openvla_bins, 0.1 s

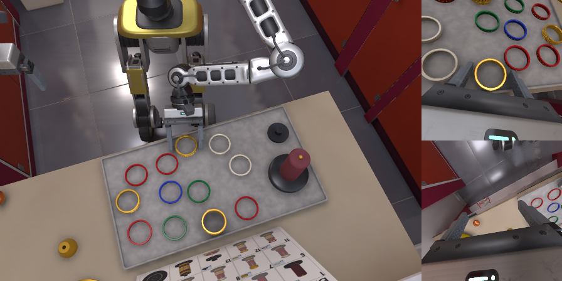R -459 -130 755, -1 39 92, 100 -3 2, 110. L -76 13 969, 3 93 36, -100 5 -3, 79. Base. Camera 1738, 1 -39 -92

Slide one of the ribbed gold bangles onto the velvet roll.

128 128 128 128 128 128 255 128 128 128 128 128 128 175 128 128 128
